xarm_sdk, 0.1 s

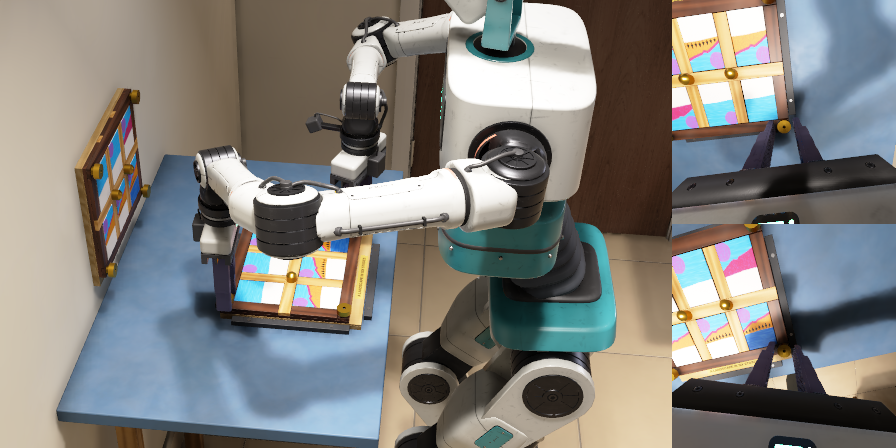R 283 -112 44, 0 0 -100, -37 -93 0, 34. L 482 117 44, 0 0 -100, -3 100 0, 34. Base. Camera 174 1424 1207, 8 -79 -60, -99 -11 1
right.set_servo_cartesian([282.7, -112.0, 43.9, -179.8, -0.1, -21.9])
right.set_gripper_position(223)
left.set_servo_cartesian([481.6, 116.9, 44.4, 180.0, 0.1, -178.3])
left.set_gripper_position(223)
base.move(0.0, 0.0, 0.0)

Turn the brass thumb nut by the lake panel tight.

right.set_servo_cartesian([282.1, -112.8, 43.9, -179.8, -0.1, 7.1])
left.set_servo_cartesian([481.6, 116.9, 45.4, 180.0, 0.1, -149.3])
